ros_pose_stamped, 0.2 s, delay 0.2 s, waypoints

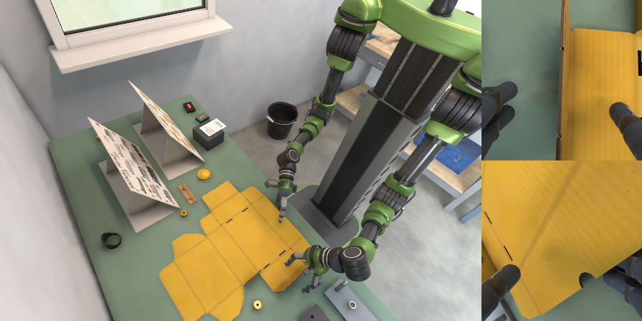R 504 29 846, 45 46 -76, -53 -55 -64, 72, tips 0 -45 146, 12 44 147, -12 44 147. L 610 250 854, 35 -8 -93, 0 -100 8, 84, tips 0 52 150, 12 -47 151, -12 -50 151. Base. Camera 1017 339 1829, -42 -49 -76, -81 58 8
right_pose: {position: {x: 0.5037, y: 0.0289, z: 0.8459}, orientation: {x: -0.871, y: 0.352, z: -0.129, w: 0.318}}
right_gripper: {position: 0.0717}
right_thumb: {thumb_x: 0.0000, thumb_y: -0.0451, thumb_z: 0.1455}
right_index: {index_x: 0.0115, index_y: 0.0438, index_z: 0.1466}
right_middle: {middle_x: -0.0115, middle_y: 0.0437, middle_z: 0.1467}
left_pose: {position: {x: 0.6100, y: 0.2499, z: 0.8545}, orientation: {x: 0.983, y: 0.010, z: 0.176, w: 0.041}}
left_gripper: {position: 0.0836}
left_thumb: {thumb_x: 0.0000, thumb_y: 0.0521, thumb_z: 0.1501}
left_index: {index_x: 0.0115, index_y: -0.0474, index_z: 0.1514}
left_middle: {middle_x: -0.0115, middle_y: -0.0498, middle_z: 0.1507}
base: {forward: 0.0000, left: 0.0000, turn_left: 0.000}

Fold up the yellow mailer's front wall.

right_pose: {position: {x: 0.5040, y: 0.0285, z: 0.8466}, orientation: {x: -0.869, y: 0.358, z: -0.131, w: 0.316}}
right_gripper: {position: 0.0714}
right_thumb: {thumb_x: 0.0000, thumb_y: -0.0465, thumb_z: 0.1459}
right_index: {index_x: 0.0115, index_y: 0.0432, index_z: 0.1467}
right_middle: {middle_x: -0.0115, middle_y: 0.0434, middle_z: 0.1467}
left_pose: {position: {x: 0.6097, y: 0.2496, z: 0.8538}, orientation: {x: 0.983, y: 0.009, z: 0.177, w: 0.041}}
left_gripper: {position: 0.1261}
left_thumb: {thumb_x: 0.0000, thumb_y: 0.0755, thumb_z: 0.1457}
left_index: {index_x: 0.0115, index_y: -0.0739, index_z: 0.1463}
left_middle: {middle_x: -0.0115, middle_y: -0.0733, middle_z: 0.1464}
base: {forward: -0.0001, left: 0.0002, turn_left: -0.001}
